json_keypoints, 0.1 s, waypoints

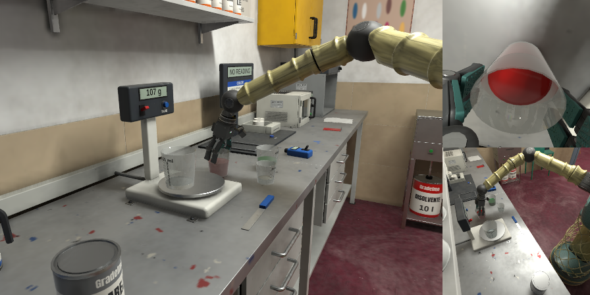R 821 -755 75, 30 -6 -95, 20 98 1, 89. Camera 431 423 440, 29 -92 -26, -95 -30 -1
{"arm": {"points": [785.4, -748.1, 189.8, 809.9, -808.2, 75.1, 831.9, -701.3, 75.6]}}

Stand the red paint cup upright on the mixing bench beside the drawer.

{"arm": {"points": [785.8, -744.3, 190.9, 810.4, -801.7, 76.0, 831.3, -699.8, 76.6]}}
